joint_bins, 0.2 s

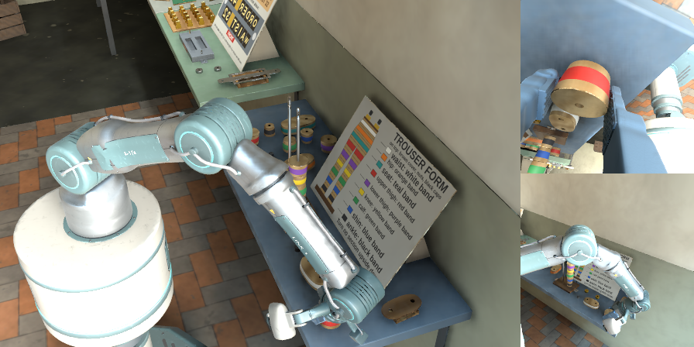R joints 56 58 78 19 73 -156, 401 -408 22, 0 55 -84, -100 0 0, 55. Torso joints 109. Base. Camera -8 -1138 1041, 29 74 -60, 92 -39 -4

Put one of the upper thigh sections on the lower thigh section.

128 121 130 128 133 130 130 128 128 128 128
